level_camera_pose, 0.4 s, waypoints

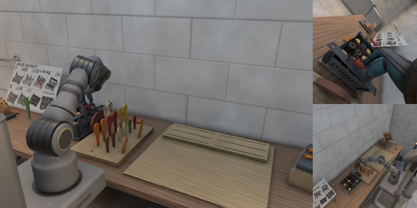R -350 507 1215, 1 100 4, -90 -1 45, 9, tips 13 27 104, 17 49 105, 3 48 105. Base. Camera 657, 0 38 93, 100 -1 0
R413627554501600504410499545009t500500500i500500500m500500500 B500500500

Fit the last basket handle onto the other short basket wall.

R413629554504600503407502538000t500510497i500494498m501494497
